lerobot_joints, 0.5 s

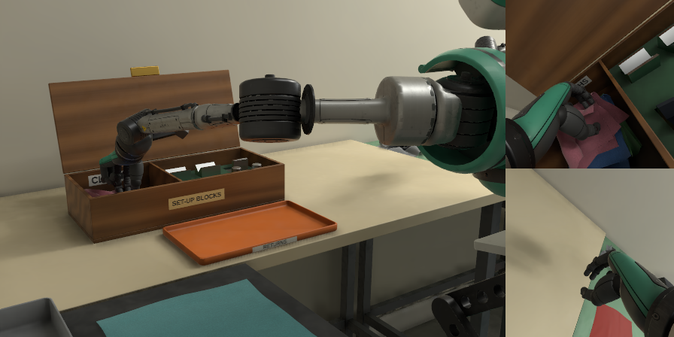R joints 94 77 -74 128 67 -75 53, 485 -249 133, 0 1 -100, 100 0 0, 22, tips 15 28 124, 23 66 125, 6 65 125, -10 40 66, -22 39 60. L joints 109 67 -115 56 118 -34 -22, 638 565 43, 14 0 -99, -99 -1 -14, 39, tips 15 -20 124, 24 -74 125, 6 -73 126, -10 -40 66, -21 -39 60. Torso joints 201. Base. Camera -514 946 434, 82 -50 -27, -52 -85 -1
{"right_j1.pos": 93.9, "right_j2.pos": 77.0, "right_j3.pos": -73.7, "right_j4.pos": 128.0, "right_j5.pos": 66.5, "right_j6.pos": -75.2, "right_j7.pos": 52.6, "right_grip.pos": 23, "right_thumb_x.pos": 15.0, "right_thumb_y.pos": 27.9, "right_thumb_z.pos": 124.3, "right_index_x.pos": 23.5, "right_index_y.pos": 65.5, "right_index_z.pos": 125.1, "right_middle_x.pos": 6.0, "right_middle_y.pos": 65.2, "right_middle_z.pos": 125.4, "right_ring_x.pos": -9.9, "right_ring_y.pos": 40.5, "right_ring_z.pos": 65.6, "right_little_x.pos": -21.5, "right_little_y.pos": 38.8, "right_little_z.pos": 59.8, "left_j1.pos": 108.9, "left_j2.pos": 67.0, "left_j3.pos": -115.1, "left_j4.pos": 56.3, "left_j5.pos": 118.1, "left_j6.pos": -34.4, "left_j7.pos": -21.5, "left_grip.pos": 40, "left_thumb_x.pos": 14.9, "left_thumb_y.pos": -19.9, "left_thumb_z.pos": 124.4, "left_index_x.pos": 23.8, "left_index_y.pos": -74.2, "left_index_z.pos": 125.0, "left_middle_x.pos": 6.2, "left_middle_y.pos": -73.0, "left_middle_z.pos": 125.5, "left_ring_x.pos": -9.6, "left_ring_y.pos": -40.3, "left_ring_z.pos": 65.9, "left_little_x.pos": -21.1, "left_little_y.pos": -38.9, "left_little_z.pos": 59.9, "t1.pos": 201.4, "forward.pos": 0.0, "left.pos": 0.0, "turn_left.pos": 0.0}

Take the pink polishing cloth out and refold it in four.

{"right_j1.pos": 93.9, "right_j2.pos": 77.0, "right_j3.pos": -73.7, "right_j4.pos": 128.0, "right_j5.pos": 66.5, "right_j6.pos": -75.2, "right_j7.pos": 52.6, "right_grip.pos": 23, "right_thumb_x.pos": 15.0, "right_thumb_y.pos": 28.0, "right_thumb_z.pos": 124.3, "right_index_x.pos": 23.3, "right_index_y.pos": 65.5, "right_index_z.pos": 124.8, "right_middle_x.pos": 6.0, "right_middle_y.pos": 65.2, "right_middle_z.pos": 125.4, "right_ring_x.pos": -9.9, "right_ring_y.pos": 40.5, "right_ring_z.pos": 65.5, "right_little_x.pos": -21.0, "right_little_y.pos": 38.8, "right_little_z.pos": 59.2, "left_j1.pos": 108.8, "left_j2.pos": 66.4, "left_j3.pos": -115.1, "left_j4.pos": 55.4, "left_j5.pos": 118.1, "left_j6.pos": -35.2, "left_j7.pos": -21.5, "left_grip.pos": 24, "left_thumb_x.pos": 15.0, "left_thumb_y.pos": -27.9, "left_thumb_z.pos": 124.5, "left_index_x.pos": 23.8, "left_index_y.pos": -66.7, "left_index_z.pos": 125.1, "left_middle_x.pos": 6.2, "left_middle_y.pos": -62.5, "left_middle_z.pos": 125.6, "left_ring_x.pos": -9.6, "left_ring_y.pos": -39.6, "left_ring_z.pos": 65.3, "left_little_x.pos": -20.9, "left_little_y.pos": -39.0, "left_little_z.pos": 59.8, "t1.pos": 201.4, "forward.pos": 0.0, "left.pos": 0.0, "turn_left.pos": 0.0}
